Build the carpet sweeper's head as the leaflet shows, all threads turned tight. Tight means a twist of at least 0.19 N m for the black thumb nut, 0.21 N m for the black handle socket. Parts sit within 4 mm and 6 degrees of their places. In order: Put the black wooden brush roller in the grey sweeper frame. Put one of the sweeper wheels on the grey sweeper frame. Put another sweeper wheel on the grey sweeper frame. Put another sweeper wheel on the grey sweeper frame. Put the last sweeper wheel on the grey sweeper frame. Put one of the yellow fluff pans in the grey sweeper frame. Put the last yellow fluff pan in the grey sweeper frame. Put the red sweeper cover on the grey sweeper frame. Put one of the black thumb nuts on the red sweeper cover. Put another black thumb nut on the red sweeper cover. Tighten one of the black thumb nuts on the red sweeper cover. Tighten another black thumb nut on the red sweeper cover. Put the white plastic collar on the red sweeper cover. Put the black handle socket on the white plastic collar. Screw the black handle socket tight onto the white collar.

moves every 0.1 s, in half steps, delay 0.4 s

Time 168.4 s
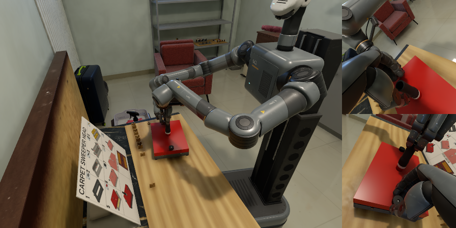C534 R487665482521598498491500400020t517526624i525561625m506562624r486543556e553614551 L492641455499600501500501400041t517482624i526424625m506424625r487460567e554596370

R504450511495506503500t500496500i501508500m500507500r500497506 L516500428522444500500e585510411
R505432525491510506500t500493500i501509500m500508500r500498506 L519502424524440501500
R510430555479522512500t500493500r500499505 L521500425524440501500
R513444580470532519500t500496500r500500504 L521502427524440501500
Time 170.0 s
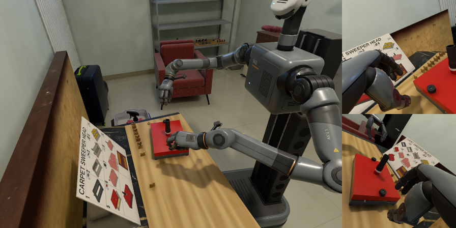C534 R490647505494594465461466414045t517516623i526578625m506577624r487540566e582612574 L503645406465586537591541492045t517484623i526422625m506422625r487460567e621622344

hold
hold
hold
hold
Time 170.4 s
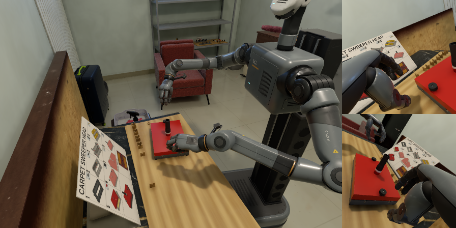C534 R490647505494594465461466414045t517516623i526578625m506577624r487540566e582612574 L503646406464586537591541493045t517484623i526422625m506422625r487460567e622623345

hold
hold
hold
hold
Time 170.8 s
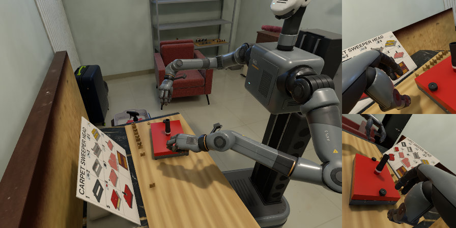C534 R490647505494594465461466414045t517516623i526578625m506577624r487540566e582612574 L503646406464586537591541493045t517484623i526422625m506422625r487460567e622623345

hold
hold
hold
hold
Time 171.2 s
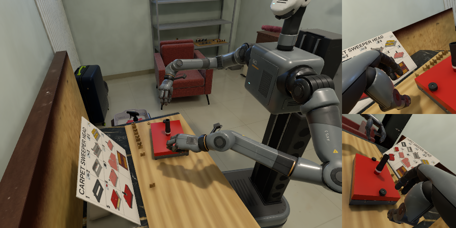C534 R490647505494594465461466414045t517516623i526578625m506577624r487540566e582612574 L503646406464586537591541493045t517484623i526422625m506422625r487460567e622623345

done
